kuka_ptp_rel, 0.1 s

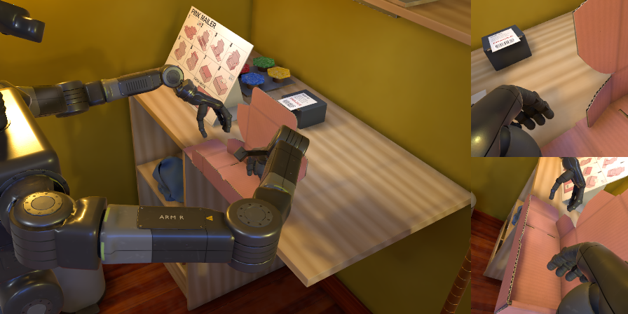R joints 85 32 -88 75 110 -55 -37, 550 -73 1010, -2 6 -100, 30 95 5, 80, tips 15 -1 124, 21 95 126, 4 94 125, -13 95 122, -28 96 107. L joints 56 39 -45 63 78 -55 3, 635 267 951, -2 -40 -92, -98 17 -5, 60, tips 15 -9 124, 21 -84 126, 4 -84 126, -12 -85 122, -28 -87 110. Torso joints 357. Base. Camera -66 -849 1797, 47 67 -58, 83 -55 4

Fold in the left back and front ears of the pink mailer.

R: PTP_REL {A1 1.39, A2 0.06, A3 -1.81, A4 2.10, A5 -2.93, A6 1.32, A7 7.24}
R: GRIP(80.4)
L: PTP_REL {A1 -0.05, A2 -0.03, A3 0.00, A4 -0.07, A5 0.02, A6 0.06, A7 -0.07}
L: GRIP(59.9)
